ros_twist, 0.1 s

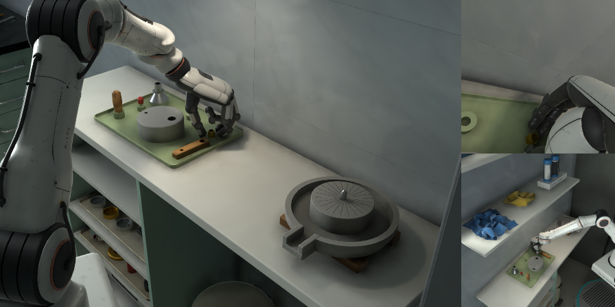R 556 488 25, 0 0 -100, 98 -21 0, 25, tips 21 43 177, 33 90 178, 9 90 178, -14 57 94, -30 55 85. Camera 92 -652 728, 35 77 -53, 91 -42 0

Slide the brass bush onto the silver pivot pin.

twist: {linear: {x: 0.003, y: 0.001, z: 0.015}, angular: {x: 0.00, y: 0.00, z: 0.00}}
gripper: {position: 0.025}
thumb: {thumb_x: 0.000, thumb_y: 0.000, thumb_z: 0.000}
index: {index_x: 0.000, index_y: 0.000, index_z: 0.000}
middle: {middle_x: 0.000, middle_y: 0.000, middle_z: 0.000}
ring: {ring_x: 0.000, ring_y: 0.000, ring_z: 0.000}
little: {little_x: 0.000, little_y: 0.000, little_z: 0.000}
